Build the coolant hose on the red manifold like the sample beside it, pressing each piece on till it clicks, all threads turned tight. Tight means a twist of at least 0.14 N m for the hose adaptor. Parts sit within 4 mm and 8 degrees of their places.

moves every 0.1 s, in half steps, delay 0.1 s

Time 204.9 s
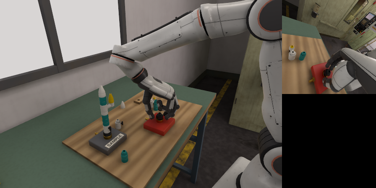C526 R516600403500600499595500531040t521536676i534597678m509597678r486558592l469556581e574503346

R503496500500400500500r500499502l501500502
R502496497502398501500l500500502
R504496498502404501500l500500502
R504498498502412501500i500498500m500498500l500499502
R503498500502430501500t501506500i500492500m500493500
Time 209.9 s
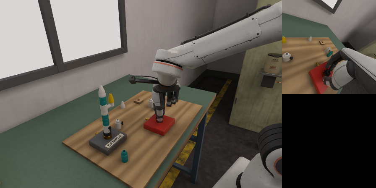C526 R516600403500600500508500600027t522543676i534592678m509592677r486557593l470556584e607500330

Rt500502500i500496500m500496500r500500501
Rt500501500i500499500m500499500
Rt500505498i500498499m500498499r500501498l500500498
Rt501508498i499497499m500497499r500500496l501500496
Rr500500496
Ri499496499m500496498r500500496l501501496
Rt501507498r500500496l501501496
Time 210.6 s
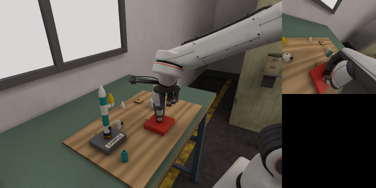C526 R516600403500600500508500600022t521545676i533588678m509588678r486557590l470556581e607500330

Rt501508498m500496499r500500496
R500500503r500501496l500501497
Rr500501496l500501497
Rt501509498i500496499r500501496l500501497
Rt501511497r499501496l500501497
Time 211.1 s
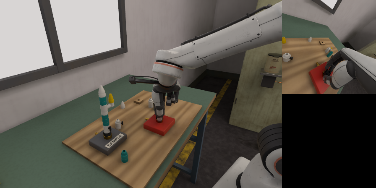C526 R516600403500600500508500600021t521545676i533588677m509587677r486558584l470558575e607500330

Ri499495499m499496498
R502500501500510500500r499502498l500501498
R500500503500530500500l500501499
R500500503500554500500
R500500503500578500500t502511497r500502499
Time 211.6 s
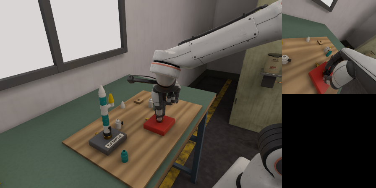C526 R516600403499600500524500597020t520545676i533587678m508587677r486560580l469560572e600500333

R499500502500592500500
R499500502500600497500
R500500503500604497500
R500500503498604499500
R500500503498602499500
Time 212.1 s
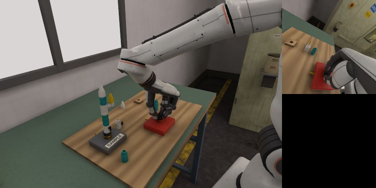C526 R516600403499600501592500540020t520546676i533587678m508587677r486561579l469560572e574502345

R500500503498602499500
R500500503497602500500
R500500503499596502500
R502500501499580502500t502505499i500497499m500498499
R502500501499560502500t501500500i500499500m500499500
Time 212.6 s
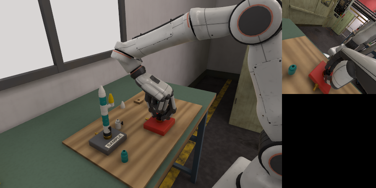C526 R516600403500600501587500451020t520547676i533589678m508588677r486561579l469560572e565508358

R502500501499540502500t500499500i500501500m500501500
R502500501499520502500t500498500m500501500
Rt500497500i499502500m500502500
Rt500497500i499502500m500503500
R501498498500490500500t500492500i500508499m500508500r500499502l500499502
